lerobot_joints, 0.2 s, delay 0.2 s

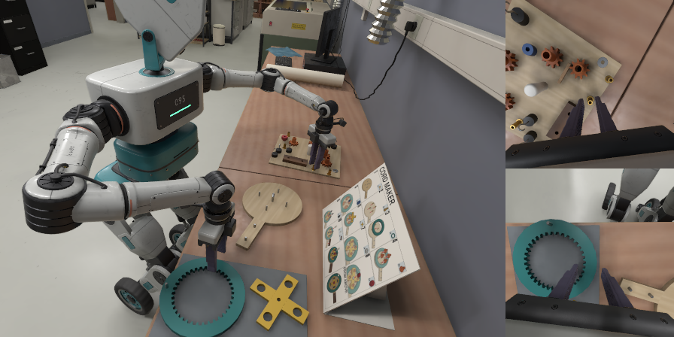R joints 98 49 -109 111 -89 77 -129, 424 -221 54, -1 0 -100, -16 99 0, 56. L joints 79 57 -84 76 -95 85 -110, 523 414 38, 0 0 -100, 78 -62 0, 27. Torso joints 246. Base. Camera 690 -639 730, -32 74 -59, 89 45 8
{"right_j1.pos": 97.8, "right_j2.pos": 49.5, "right_j3.pos": -108.6, "right_j4.pos": 110.8, "right_j5.pos": -89.4, "right_j6.pos": 76.6, "right_j7.pos": -129.1, "right_grip.pos": 44, "left_j1.pos": 78.8, "left_j2.pos": 56.9, "left_j3.pos": -84.5, "left_j4.pos": 75.6, "left_j5.pos": -95.1, "left_j6.pos": 84.5, "left_j7.pos": -109.6, "left_grip.pos": 21, "t1.pos": 245.9, "forward.pos": 0.0, "left.pos": 0.0, "turn_left.pos": 0.0}

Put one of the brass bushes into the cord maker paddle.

{"right_j1.pos": 97.8, "right_j2.pos": 49.5, "right_j3.pos": -108.6, "right_j4.pos": 110.8, "right_j5.pos": -89.4, "right_j6.pos": 76.6, "right_j7.pos": -129.1, "right_grip.pos": 44, "left_j1.pos": 77.9, "left_j2.pos": 56.6, "left_j3.pos": -84.7, "left_j4.pos": 75.2, "left_j5.pos": -95.4, "left_j6.pos": 83.4, "left_j7.pos": -109.7, "left_grip.pos": 0, "t1.pos": 245.9, "forward.pos": 0.1, "left.pos": 0.0, "turn_left.pos": 0.0}
